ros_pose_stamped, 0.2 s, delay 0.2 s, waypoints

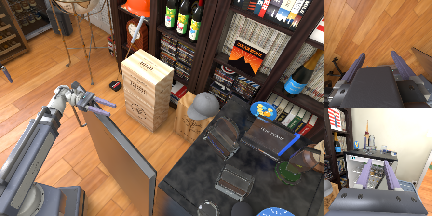R 351 -493 918, -49 -87 9, -87 49 0, 35. L 793 170 657, 0 0 -100, 0 -100 0, 80. Camera -228 -603 1697, 59 -11 -80, -10 -99 6
right_pose: {position: {x: 0.3513, y: -0.4929, z: 0.9176}, orientation: {x: 0.340, y: -0.581, z: 0.373, w: 0.638}}
right_gripper: {position: 0.0354}
left_pose: {position: {x: 0.7928, y: 0.1697, z: 0.6573}, orientation: {x: -1.000, y: 0.000, z: 0.000, w: 0.001}}
left_gripper: {position: 0.0800}

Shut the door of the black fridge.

right_pose: {position: {x: 0.3800, y: -0.4408, z: 0.9072}, orientation: {x: 0.383, y: -0.573, z: 0.404, w: 0.601}}
left_pose: {position: {x: 0.7931, y: 0.1695, z: 0.6570}, orientation: {x: -1.000, y: 0.000, z: 0.000, w: 0.000}}
